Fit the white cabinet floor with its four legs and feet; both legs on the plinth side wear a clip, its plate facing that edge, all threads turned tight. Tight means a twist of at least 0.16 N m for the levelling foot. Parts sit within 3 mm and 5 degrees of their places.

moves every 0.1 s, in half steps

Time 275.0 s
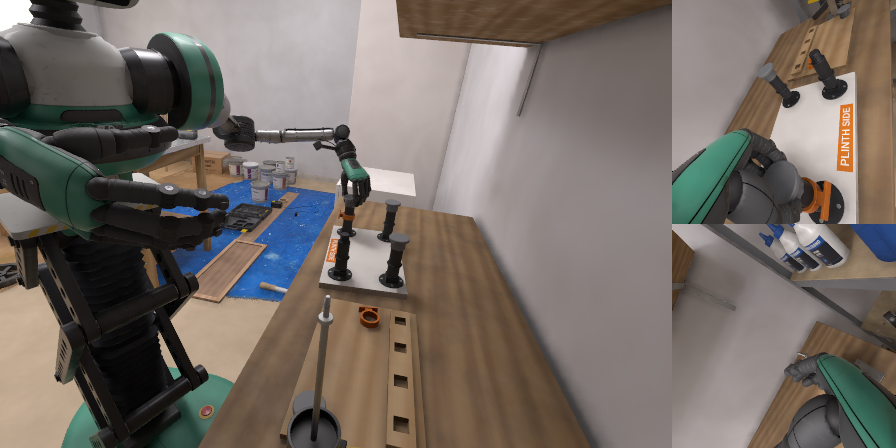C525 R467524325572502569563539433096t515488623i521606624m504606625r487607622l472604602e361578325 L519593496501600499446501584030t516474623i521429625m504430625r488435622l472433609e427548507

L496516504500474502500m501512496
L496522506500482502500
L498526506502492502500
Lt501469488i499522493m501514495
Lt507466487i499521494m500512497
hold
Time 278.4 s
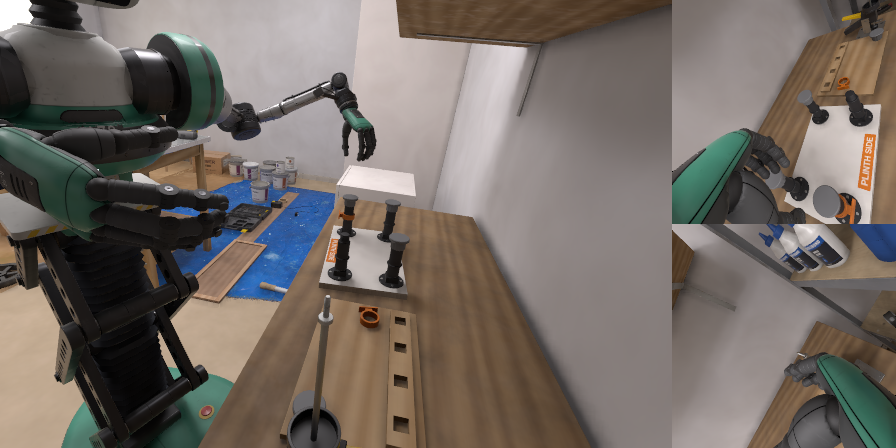C525 R467524325572502569563539433096t515488623i521606624m504606625r487607622l472604602e361578325 L518553497501600500435500576049t515485624i521422625m504420625r488420622l472418609e430539511

L500482500
L500494500
hold
hold
hold
L502506496498500500500
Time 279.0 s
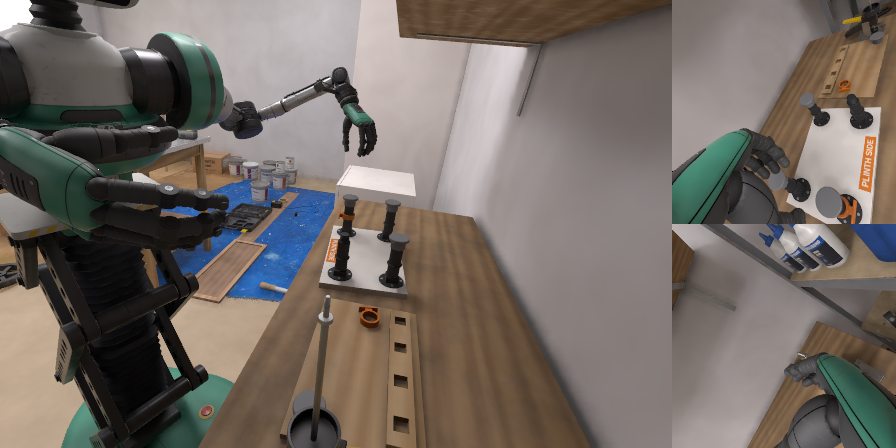C525 R467524325572502569563539433096t515488623i521606624m504606625r487607622l472604602e361578325 L518551497500600500435500576049t515485624i521422625m504420625r488420622l472418609e430538512

L505514488498500502500
L508524479496498504500e509518491
L511532467496500506500e515528485
L514540455493500507500e518532481
L517548443493502509500e522536478
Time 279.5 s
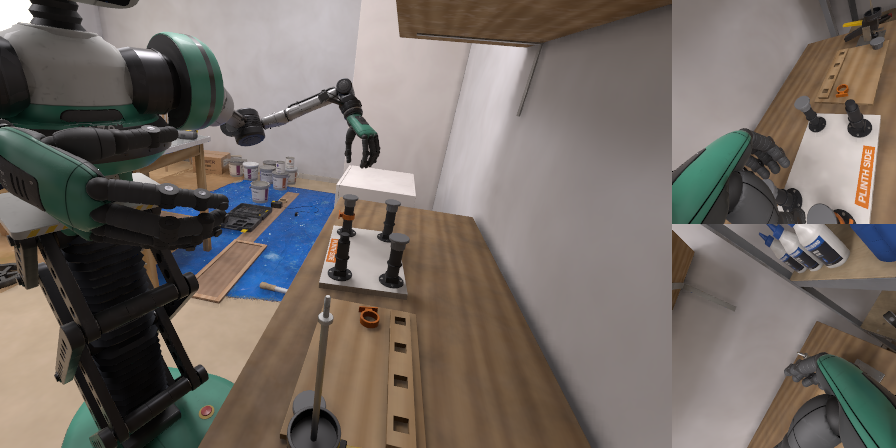C525 R467524325572503569563539433096t515488623i521606624m504606625r487607622l472604602e361578325 L521559488495600495435501576049t515485624i521422625m504420625r488420622l472418609e433543509

L520550429491502509500e528538472
L523550414491504509500e533542467
L525546398493506507500e539540461
L524542386493508507500e544540455
L522534375496510506500e548536452
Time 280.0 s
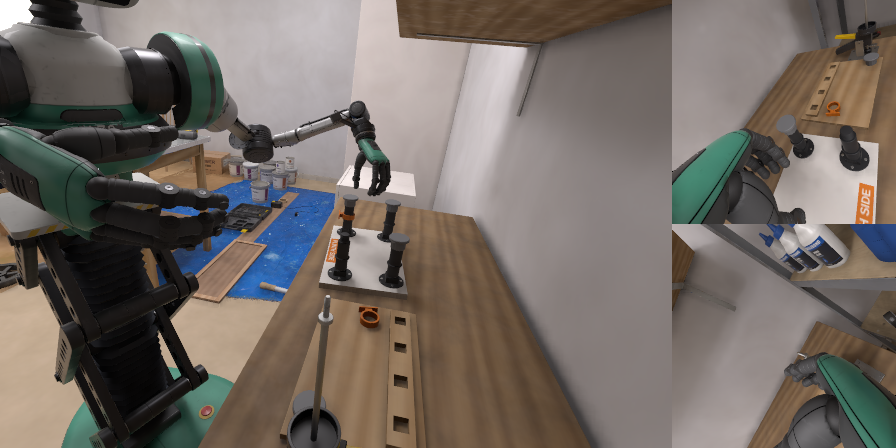C525 R467524325572503569563539433096t515488623i521606624m504606625r487607622l472604602e361578325 L527571462486598489440500580049t515485624i521421625m504420625r488420622l472418609e443553500

L521524365496512504500e552532448
L520512359498512502500e555526442
L516500359500514498500e555520440
L512490360500514496500e555512440
L505484364500514494500e553506442
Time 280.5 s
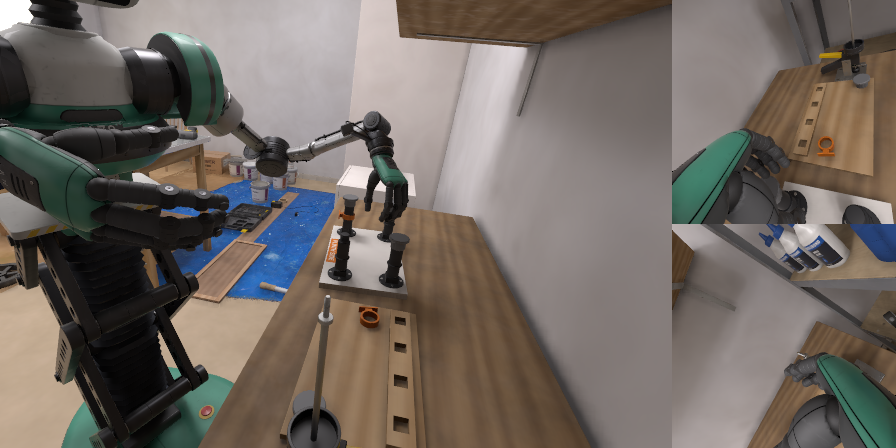C525 R467524325572503569563539433096t515488623i521606624m504606625r487607622l472604602e361578325 L531573425485598492450500587049t515485624i521421625m504420625r488420622l472418609e458558485

L501476372503514490500e551500444
L498472383505512488500e546496448
L495468395505510488500e542490453
L494468409503510488500e536488459
L492470425503508488500e531486464
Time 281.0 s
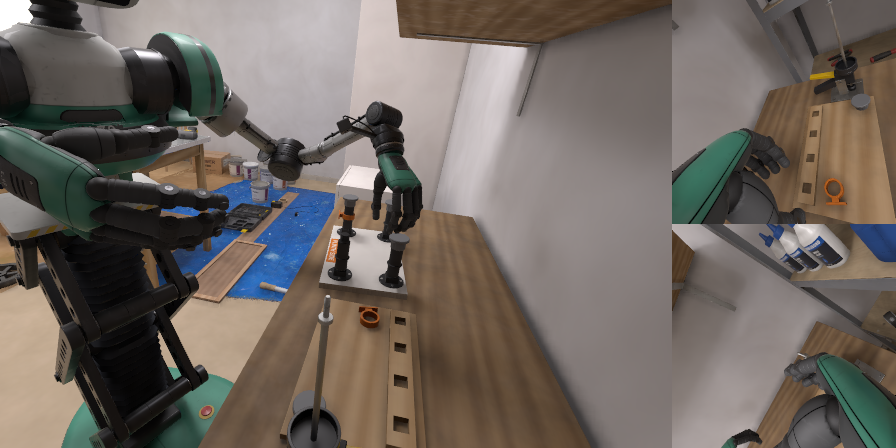C525 R467524325572502569563539433096t515488623i521606624m504606625r487607622l472604602e361578325 L530565397494600498460500592049t515485624i521421625m504420625r488420622l472418609e471556472

L493476439503506490500e524488472
L494480453503504490500e518488477
L495484467501504492500e513492485
L496490482e507496493
hold
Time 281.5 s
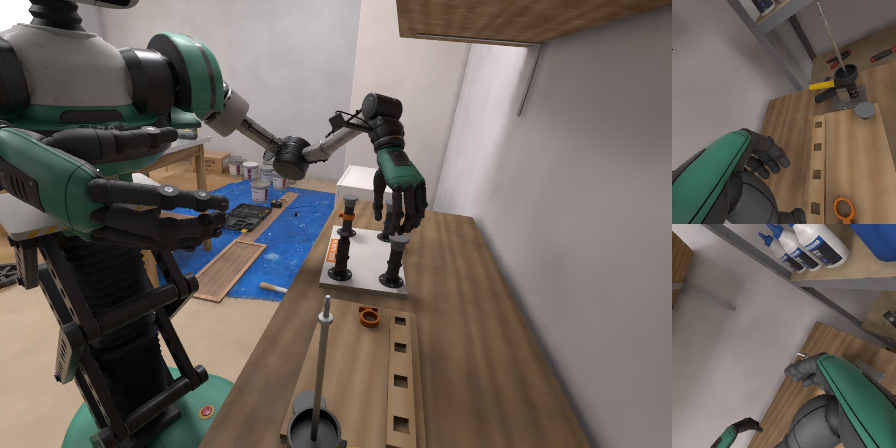C525 R467524325572502569563539433096t515488623i521606624m504606625r487607622l472604602e361578325 L529562388500600500463500593049t515485624i521421625m504420625r488420622l472418609e475554466

L500498498500500500500
hold
hold
L500514502
L500532502
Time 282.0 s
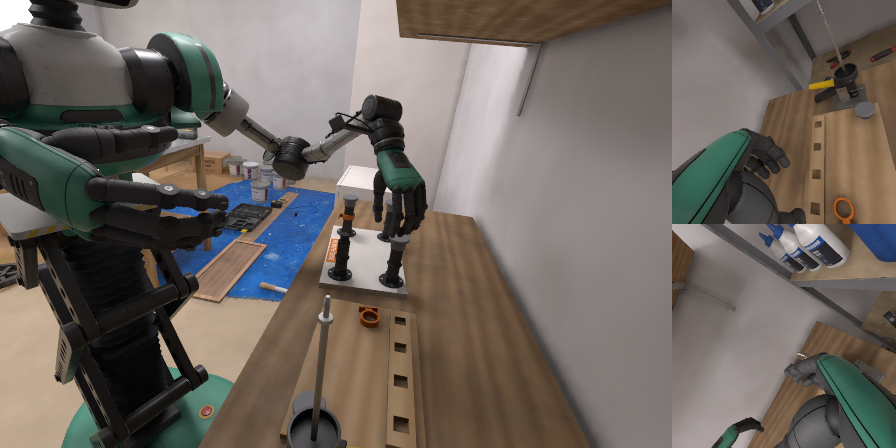C525 R467524325572502569563539433096t515488623i521606624m504606625r487607622l472604602e361578325 L529564388500600500463500593049t515485624i521421625m504420625r488420622l472418609e475554466

L500552500
L500568500
L498576500
L500580500
L500580500
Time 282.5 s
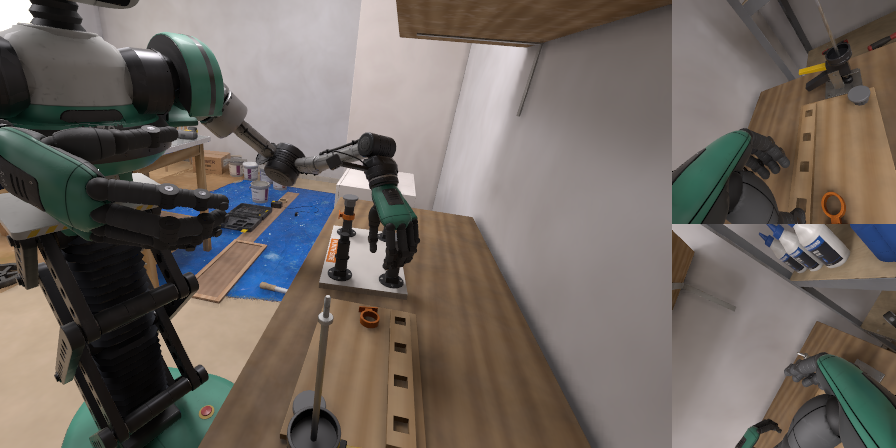C525 R467524325572503569563539433096t515488623i521606624m504606625r487607622l472604602e361578325 L529582388500600500463500593049t515485624i521421625m504420625r488420622l472418609e469559469

L500580500
L500576502
L500570500
L498554500
L498536500
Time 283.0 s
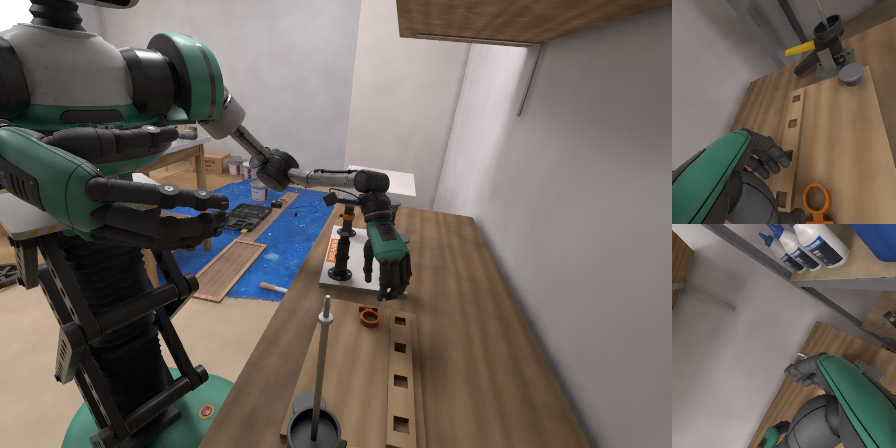C525 R467524325572503569563539433096t515488623i521606624m504606625r487607622l472604602e361578325 L529600388500600500463500593049t515485624i521421625m504420625r488420622l472418609e464564469

L500518500
hold
hold
hold
L500500502500506500500t500506500i500494500m500495500r500495500l500495500
L500502504500512500500t500508500i500492500m500493500r500493500l501495501
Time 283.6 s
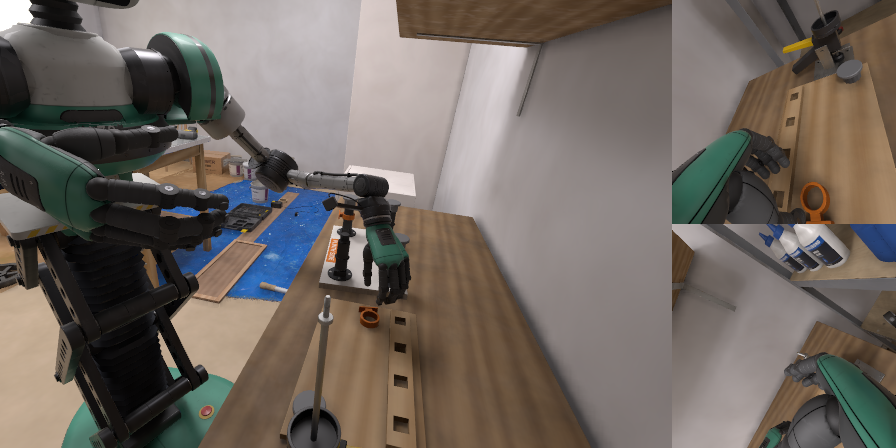C525 R467524325572502569563539433096t515488623i521606624m504606625r487607622l472604602e361578325 L529602388500600500465500594051t515486624i521420625m504419625r488419622l472417609e464564469

L500506504500520500500
L498510504500524500500l500498500
L500512504500526500500
L498514504500524500500
L498516504500524500500
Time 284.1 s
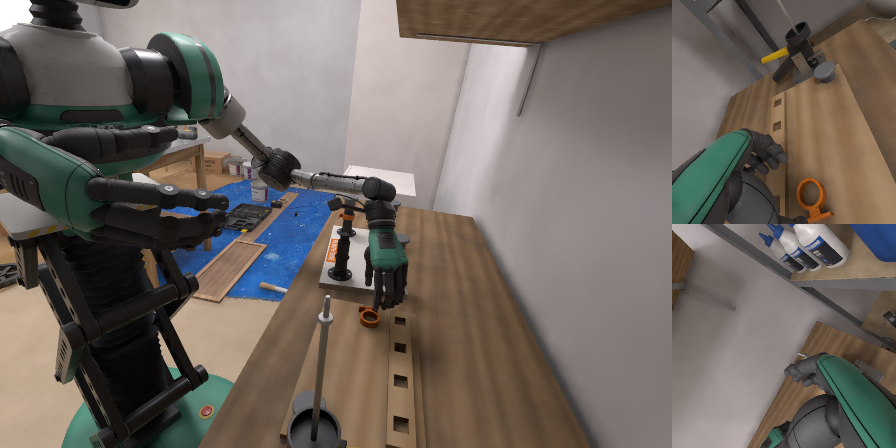C525 R467524325572502569563539433096t515488623i521606624m504606625r487607622l472604602e361578325 L529604389500600500485500599064t515493624i521414625m504414625r488413622l473412609e466563468

L498520504500522500500
L500528504500518500500
L500534502500514500500
L500538502500508500500
L500538500
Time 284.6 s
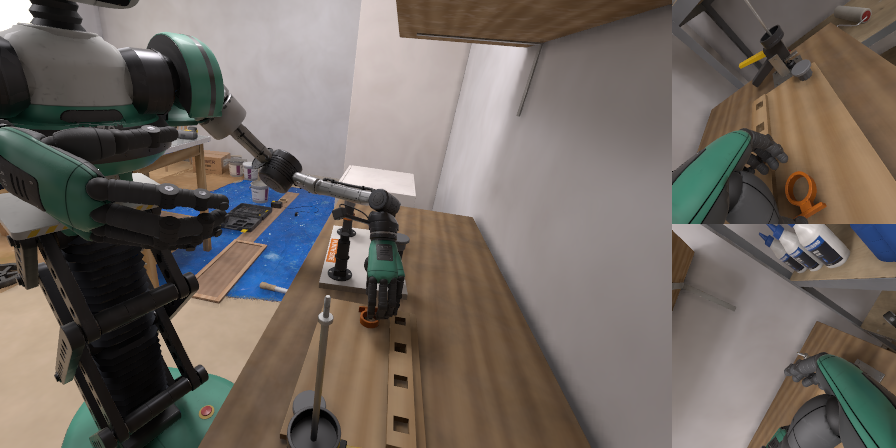C525 R467524325572503569563539433096t515488623i521606624m504606625r487607622l472604602e361578325 L529612390500600500500500600064t515493624i521414625m504414625r488413622l473412609e467564465

L500536500
L500530500
L498518500
L498506500
hold
